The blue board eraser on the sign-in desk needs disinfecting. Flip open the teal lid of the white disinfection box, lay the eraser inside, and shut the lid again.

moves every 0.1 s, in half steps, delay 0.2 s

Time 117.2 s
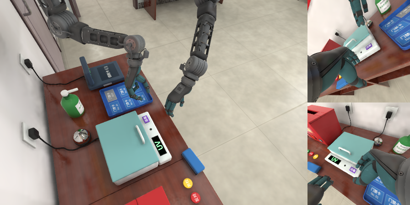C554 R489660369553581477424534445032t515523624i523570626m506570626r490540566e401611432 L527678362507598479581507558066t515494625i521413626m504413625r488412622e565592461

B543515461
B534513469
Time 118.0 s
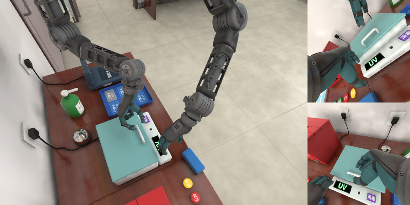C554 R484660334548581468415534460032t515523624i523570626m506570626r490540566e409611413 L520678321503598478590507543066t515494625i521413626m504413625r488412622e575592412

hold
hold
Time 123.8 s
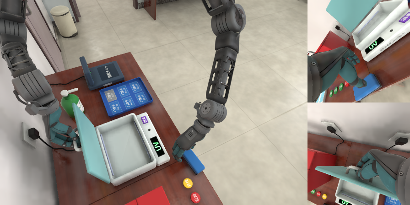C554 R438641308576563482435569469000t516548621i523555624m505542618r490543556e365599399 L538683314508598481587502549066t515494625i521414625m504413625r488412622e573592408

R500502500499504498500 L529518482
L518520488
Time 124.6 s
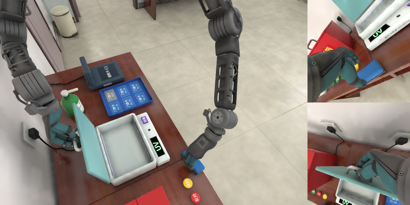C554 R438641308576562481435570469000t516548621i523555624m505542619r490543556e365599399 L546687310510598483585501553066t515494625i521413625m504413625r488412622e570593404

L500518500
Rt504535476i496478487m500500503 L501538502
L499544503500498500500
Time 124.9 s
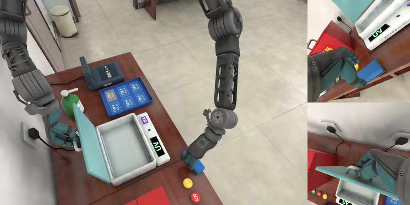C554 R438641308576562481435570469000t516548621i523555624m505542619r490543556e365599399 L546687310510598482585501553066t515494625i521413625m504413625r488412622e570593404

L500540500
Ri496478488m500501504 L502534499
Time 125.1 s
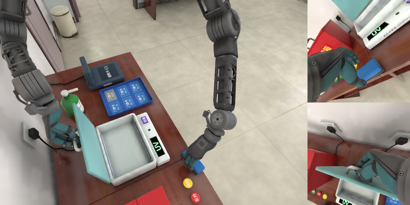C554 R438641308576562481435570469000t516548621i523555624m505542619r490543556e365599399 L546691310510598483585500553066t515494625i521413625m504413625r488412622e567595403

L500526500
L500514500
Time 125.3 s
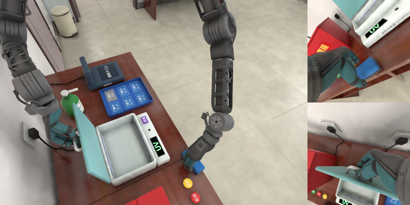C554 R438641308576562481435570469000t516548621i523555624m505542619r490543556e365599399 L547697310510598483584500554066t515494625i521413625m504413625r488412622e562597400

L500506500
hold
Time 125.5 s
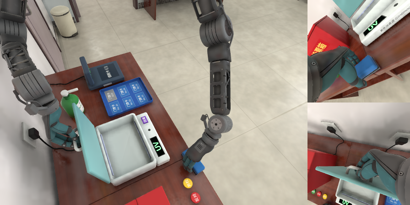C554 R438641308576562481435570469000t516548621i523555624m505542619r490543556e365599399 L547698310511598483584501554066t515494625i521413625m504413625r488412622e561597400

Lt500495500i500506500m500506500r500506500
Lt500489500i500512500m500512500r500512500
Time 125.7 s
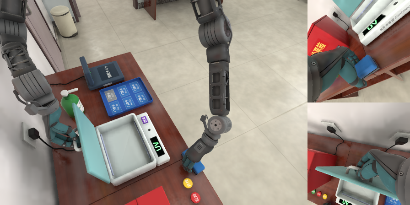C554 R438641308576562481435570469000t516548621i523555624m505542619r490543556e365599399 L547699310511598483584500554066t515494625i521413625m504413625r488412622e560598399

Lt500489500i500512500m500512500r500512500
Lt500490500i500512500m500512500r500512500
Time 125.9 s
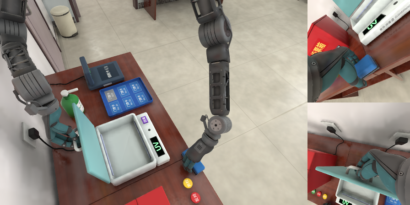C554 R438641308576562481435570469000t516548621i523555624m505542619r490543556e365599399 L547699310511598483584500554061t515492625i521416625m504416625r488415622e560598399

Lt500490500i500505500m500505500r500505500
Rt503535476i495477487 Lt501493499m500501499r500501500
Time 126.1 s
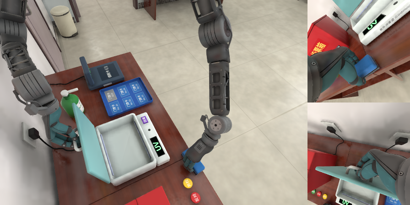C554 R438641308576562481435570469000t516548621i523555624m505542619r490543556e365599399 L547699310511598483584500554046t515485625i521424625m504424626r488424622e560598399

Lt502473494i500512497m500505498r500503499
Lt504457485i499522493m500511496r500506499
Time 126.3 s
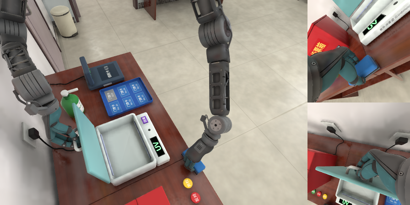C554 R438641308576562481435570469000t516548621i523555624m505542619r490543556e365599399 L547699310511598483584500554045t515486625i521426626m504426626r487426622e560598399

L500498500t504455483i499526492m500514496r501507498
L500484500t504454481i499530491m501517495
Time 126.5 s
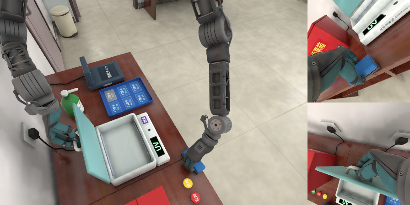C554 R438641308576562481435570469000t516548621i523555624m505542619r490543556e365599399 L547699310511598483584500554044t516484625i521425626m504425625r487425622e561598399

L500466500t503454481m501517495r501507498
L503454501t502455482r500506499
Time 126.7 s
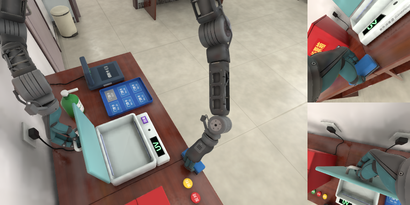C554 R438641308576562481435570470000t516548621i523555624m505542619r490543556e365599399 L546699310511598483584500554042t517482625i520425625m503426625r487426621e562597400

L502452499t500458484i501528492m501515496r500505499
L500468500t499461486i501525493m501514496e530484509
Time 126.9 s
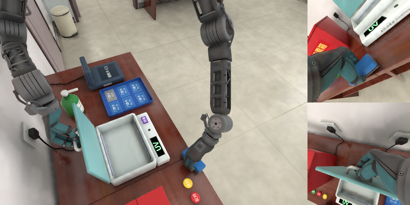C554 R438641308576562481435570470000t516548621i523555624m505542619r490543556e365599399 L547695310511598483584500554041t518482625i519425625m504426625r488427621e566596402

Lt498465489i501522495m501512497r501504500
Lt498469491i500520495m500511497r501503500
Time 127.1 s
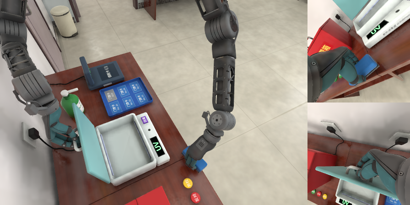C554 R438641308576562481435570470000t516548621i523555624m505542619r490543556e365599399 L547690310511598483584500554042t517482625i520426625m504426625r487427621e569594404

L500500500500500500500t498471492i500518496m500510497
Ri495476486 Lt499473493i500517496
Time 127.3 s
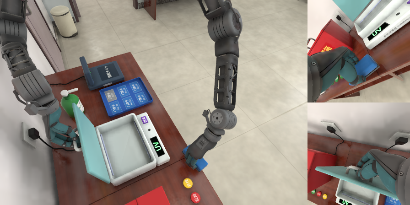C554 R438641308576562481435570470000t516548621i523555624m505542619r490543556e365599399 L547689310511598483584500554042t516483625i521426626m504426625r487427621e570594404

L498494501t499474493i500516496m500509497
L492472502500502500500t500471493i499517496
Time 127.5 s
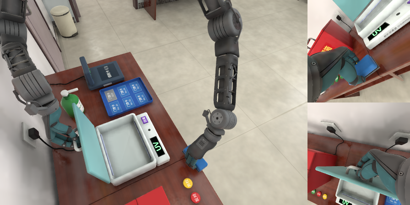C554 R438641308576562481435570470000t516548621i523555624m505542619r490543556e365599399 L547689310511598483584500554042t515483625i521426626m504426626r488426622e569594404

L482450505t501466490i499518495m501511497r500505499
L463436507500504500500t502461488i499521494m501512497
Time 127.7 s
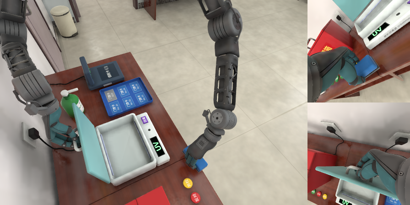C554 R438641308576562481435570470000t516548621i523555624m505542619r490543556e365599399 L546689310511598483584500554043t514484624i522427625m504426625r488426622e570593404

L439434510500506500500t503459487i499522494r500506499
L421440513500506500500t503458486i499523493m500513496
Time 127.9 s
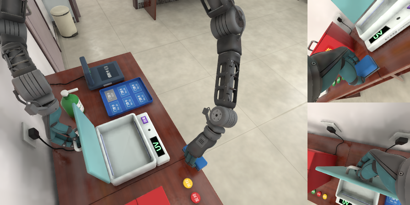C554 R438641308576562481435570469000t516548621i523555624m505542619r490543556e365599399 L545684310511598482585500553042t514484624i521427625m504426625r488426622e573591405

L411450516500506500500t503459486
L403462518500506500500t502460487i500522494
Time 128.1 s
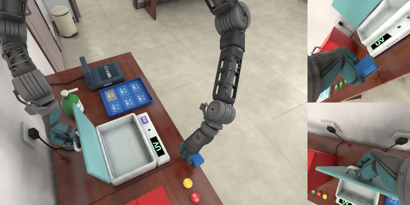C554 R438641308576562481435570469000t516548621i523555624m505542619r490543556e365599399 L537675312511598482586500551042t514484624i521427625m504426626r487426622e577588407

Rt502535475i495476485 L399470518501506502500
L397478519501506502500t502462488i500521494m500512496
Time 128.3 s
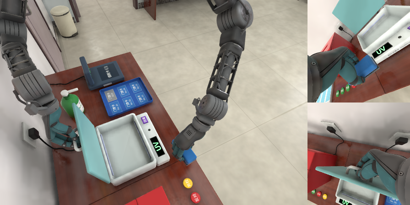C554 R438641308576562481435570469000t516548621i523555624m505542619r490543556e365599399 L530671313510598482587500549042t514483624i520427625m504427625r487426622e578588407

L397484519500506500500
L394492518500506500500t502464489i500520495m500511497
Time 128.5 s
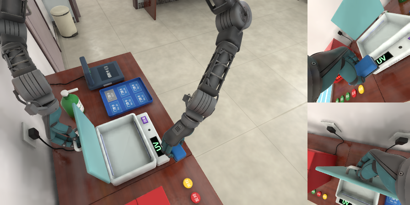C554 R438641308576562481435570469000t516548621i523555624m505542619r490543556e365599399 L519668315510598482588500547042t514484624i521427625m504427625r487426622e576589407

L394500518500506500500
L397512519500506500500t502465490i499519495m501511497
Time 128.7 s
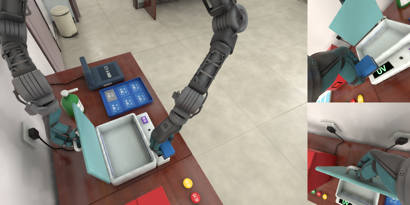C554 R438641308576562481435570470000t516548621i523554624m505542619r490543556e365599399 L508666317509598481589500546042t514484624i521427625m504427625r487426622e573592406

L400524517i499519495r501505499
L409540517500502500500t502466490
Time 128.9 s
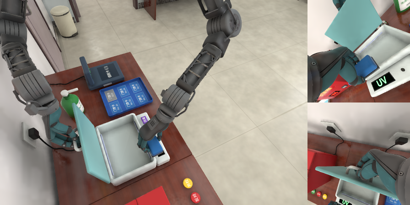C554 R438641308576562481435570470000t516548621i523554624m505542619r490543556e365599399 L497666319509598481590500544042t514484624i521427625m504427625r487426622e568596405

L422550515
L443560512r500505499
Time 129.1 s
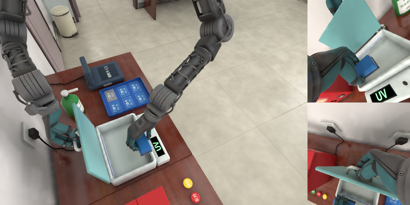C554 R438641308576562481435570470000t516548621i523554624m505542619r490543556e365599399 L486668321509598481591500542042t514484624i521427625m504427625r487426622e561599404

L461566507
L478566505
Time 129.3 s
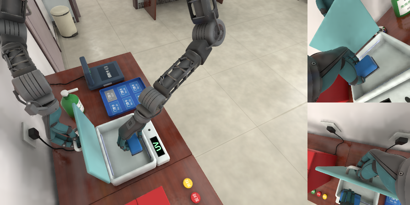C554 R438641308576562481435570470000t516548621i523554624m505542619r490543556e365599399 L476675323509598481591500542042t514484624i521427625m504427625r488426622e552604403

L488558502
L496550500
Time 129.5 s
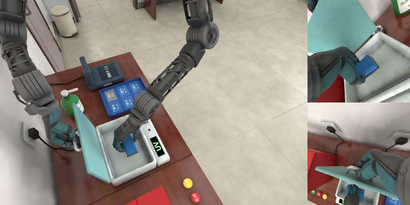C554 R438641308576562481435570470000t516548621i523554624m505542619r490543556e365599399 L472682323509598481591500542042t514484624i521427625m504427625r488426622e547605403

L498542501
L502534499
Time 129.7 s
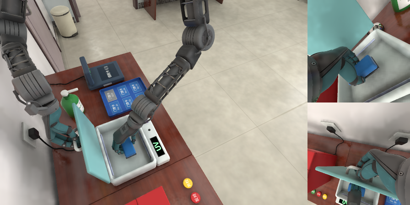C554 R438641308576562481435570470000t516548621i523554624m505542619r490543556e365599399 L471687323509598481591500542042t514484624i521427625m504427625r487426622e546606402

L501526502
L501514502
